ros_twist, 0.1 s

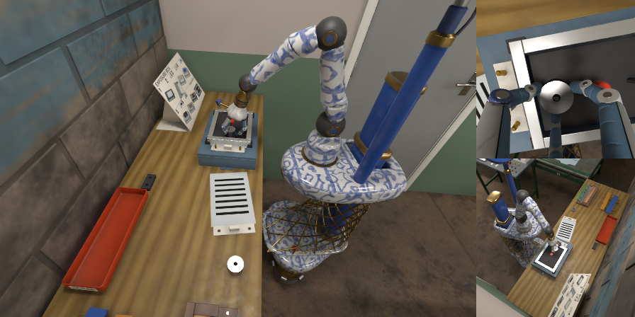R 456 -132 956, 26 -8 -96, -73 -67 -14, 48, tips 0 -31 146, 29 16 146, -28 16 146. Base. Camera 499 760 1612, -7 -73 -68, -100 6 3

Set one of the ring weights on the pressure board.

twist: {linear: {x: -0.009, y: 0.005, z: 0.098}, angular: {x: 0.00, y: 0.00, z: 0.00}}
gripper: {position: 0.055}
thumb: {thumb_x: 0.000, thumb_y: -0.032, thumb_z: 0.000}
index: {index_x: 0.024, index_y: 0.014, index_z: 0.000}
middle: {middle_x: -0.032, middle_y: 0.024, middle_z: 0.001}
cmd_vel: {linear: {x: 0.000, y: 0.000}, angular: {z: 0.00}}
